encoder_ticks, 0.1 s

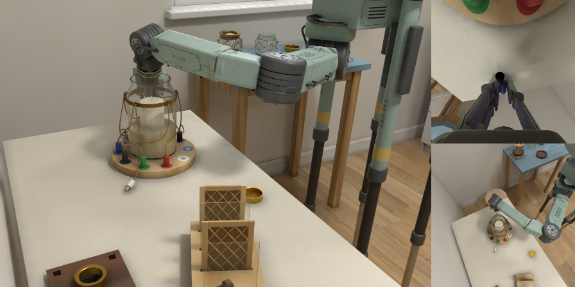R joints -45 96 85 107 70 77 41, 684 -160 34, -7 -34 -94, 98 -22 1, 14. Torso joints 582. Base. Camera 965 988 522, -35 -83 -44, -92 38 2
1539,3144,3017,3266,2841,2925,2514,14,582,0,0,2048

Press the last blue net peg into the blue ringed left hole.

1544,3144,3018,3265,2842,2923,2510,13,582,0,0,2048
